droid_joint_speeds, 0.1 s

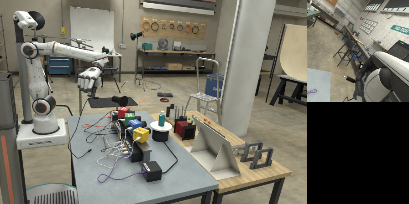R joints 18 -14 114 -94 117 65, 312 -308 423, -18 -29 -94, -47 -81 34, 0, tips 20 57 156, 27 74 157, 9 62 99, -14 58 88, -30 56 80. Torso joints 509. Base. Camera 127 -1577 836, 39 87 -31, 92 -39 8

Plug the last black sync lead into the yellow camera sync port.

[0.00, 0.00, 0.00, 0.00, 0.00, 0.00, 1.00, 0.000, 0.000, 0.000, 0.000, 0.000, 0.000, 0.000, 0.000, 0.000, 0.000, 0.000, 0.000, 0.000, 0.000, 0.000, 0.000, 0.000, 0.000, 0.00]
